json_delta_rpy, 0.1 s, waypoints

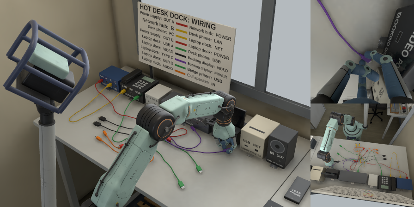R 604 -94 16, 5 -3 -100, 90 -43 6, 24, tips 0 28 102, 13 7 147, -14 8 147. Base. Camera -501 -759 1179, 59 56 -58, 65 -76 -7

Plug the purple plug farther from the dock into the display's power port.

{"arm": {"position": {"x": 0.0, "y": 0.0, "z": -0.1}, "rotation": {"roll": 0.1, "pitch": -0.6, "yaw": 0.0}, "grip": 0.06, "thumb": {"thumb_x": 0.0, "thumb_y": -0.2, "thumb_z": -1.6}, "index": {"index_x": -5.0, "index_y": -2.0, "index_z": -1.0}, "middle": {"middle_x": 4.0, "middle_y": -2.0, "middle_z": -1.0}}, "base": {"forward": 0.0, "left": -0.3, "turn_left": 0.0}}
